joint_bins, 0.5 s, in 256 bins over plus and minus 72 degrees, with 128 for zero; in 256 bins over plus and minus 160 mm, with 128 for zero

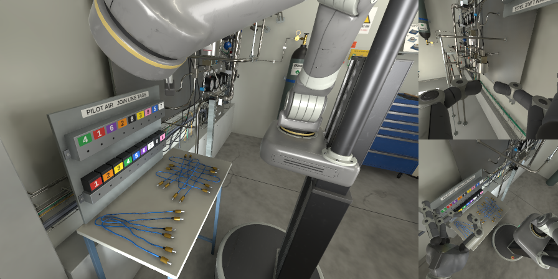R joints -97 36 -35 82 -123 153 -41, 380 358 1372, 54 -84 0, 84 54 0, 19, tips 0 -23 158, 30 124 157, 0 19 160, -30 124 157. Torso joints 803. Camera 97 750 1353, 36 -82 -45, -90 -43 6

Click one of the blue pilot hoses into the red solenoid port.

129 128 130 127 125 130 126 35 128 128 128 128 128 128 128 128 128 128 128 128 95
